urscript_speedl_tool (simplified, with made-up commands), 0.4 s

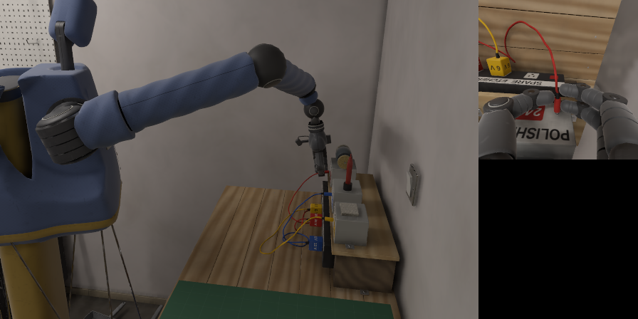R 331 622 1568, 18 98 -3, 16 0 99, 8, tips 0 -18 159, 15 11 160, -15 15 160. Base. Camera 764, 0 34 94, 100 -1 0

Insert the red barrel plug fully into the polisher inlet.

speedl(in_tool([0.000, 0.000, 0.000, 0.00, 0.00, 0.00]), a=5)
rq_move(255)
set_thumb([0.000, 0.046, -0.025])
set_index([0.000, -0.027, -0.021])
set_middle([0.000, -0.037, -0.017])
set_base([0.000, 0.000, 0.000])
